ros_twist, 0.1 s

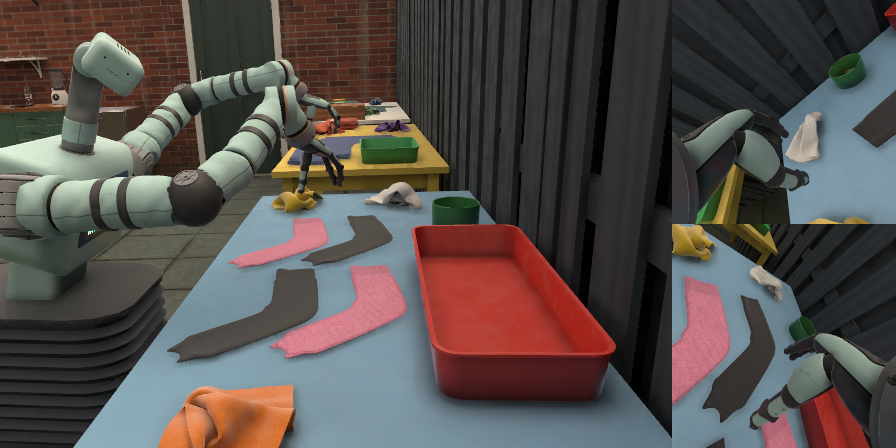R 609 63 173, 0 0 -100, 71 70 0, 81, tips 13 -10 103, 18 89 104, 3 90 105. L 588 478 240, 14 2 -99, -96 -22 -14, 52, tips 12 -7 104, 18 -71 105, 3 -71 105. Base. Camera 729 -1077 425, -7 96 -29, 100 6 -4

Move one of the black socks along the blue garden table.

right_twist: {linear: {x: 0.000, y: 0.000, z: 0.000}, angular: {x: 0.00, y: 0.00, z: 0.00}}
right_gripper: {position: 0.081}
right_thumb: {thumb_x: 0.000, thumb_y: 0.000, thumb_z: 0.000}
right_index: {index_x: 0.000, index_y: 0.000, index_z: 0.000}
right_middle: {middle_x: 0.000, middle_y: 0.000, middle_z: 0.000}
left_twist: {linear: {x: -0.079, y: 0.004, z: -0.081}, angular: {x: -0.37, y: -0.03, z: -0.12}}
left_gripper: {position: 0.052}
left_thumb: {thumb_x: 0.000, thumb_y: 0.000, thumb_z: 0.000}
left_index: {index_x: 0.000, index_y: 0.000, index_z: 0.000}
left_middle: {middle_x: 0.000, middle_y: 0.000, middle_z: 0.000}
cmd_vel: {linear: {x: 0.000, y: 0.000}, angular: {z: 0.00}}
